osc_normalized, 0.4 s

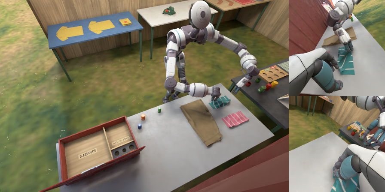R 649 42 22, 0 -1 -100, -17 99 -1, 0, tips 21 49 154, 29 65 155, 6 63 154. L 697 260 122, 0 0 -100, -39 92 0, 45, tips 21 -26 153, 30 -91 155, 6 -91 154. Base. Camera 1280 -1078 1369, -57 25 -78, 39 92 0

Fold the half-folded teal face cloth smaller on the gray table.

[0.020, -0.023, 0.024, 0.000, 0.000, 0.000, 0.99, 0.000, 0.000, 0.000, 0.000, 0.000, 0.000, 0.000, 0.000, 0.000, 0.000, 0.000, 0.000, 0.000, 0.000, 0.000, 0.16, 0.000, 0.000, 0.000, 0.000, 0.000, 0.000, 0.000, 0.000, 0.000, 0.000, 0.000, 0.000]
